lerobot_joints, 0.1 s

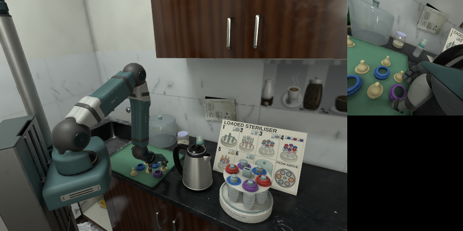R joints -33 60 131 -51 26, 389 249 54, -6 27 -96, 97 22 0, 62, tips 15 8 124, 24 85 126, 6 86 125. Torso joints 805. Base. Camera 164 -662 752, 33 86 -38, 92 -38 -7
{"j1.pos": -33.2, "j2.pos": 60.0, "j3.pos": 131.2, "j4.pos": -50.9, "j5.pos": 25.7, "grip.pos": 65, "thumb_x.pos": 15.2, "thumb_y.pos": 8.3, "thumb_z.pos": 124.5, "index_x.pos": 24.1, "index_y.pos": 85.0, "index_z.pos": 125.8, "middle_x.pos": 6.1, "middle_y.pos": 85.5, "middle_z.pos": 125.2, "t1.pos": 804.9, "forward.pos": 0.0, "left.pos": 0.0, "turn_left.pos": 0.0}

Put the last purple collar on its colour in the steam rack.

{"j1.pos": -33.1, "j2.pos": 64.5, "j3.pos": 128.4, "j4.pos": -52.6, "j5.pos": 25.6, "grip.pos": 56, "thumb_x.pos": 15.2, "thumb_y.pos": 13.3, "thumb_z.pos": 124.5, "index_x.pos": 24.1, "index_y.pos": 82.0, "index_z.pos": 125.8, "middle_x.pos": 6.1, "middle_y.pos": 80.5, "middle_z.pos": 125.2, "t1.pos": 805.0, "forward.pos": 0.0, "left.pos": 0.0, "turn_left.pos": 0.0}
